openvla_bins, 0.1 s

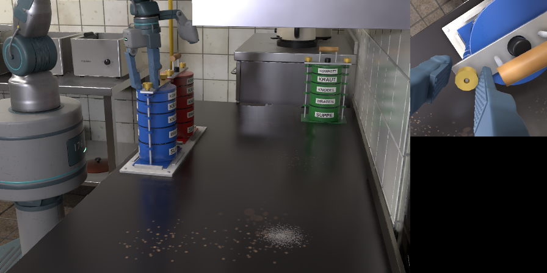R -141 -140 1267, 5 94 34, 86 -21 46, 33. Base. Camera 505, 0 -95 -32

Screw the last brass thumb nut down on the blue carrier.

128 128 128 128 127 127 51 128 128 128
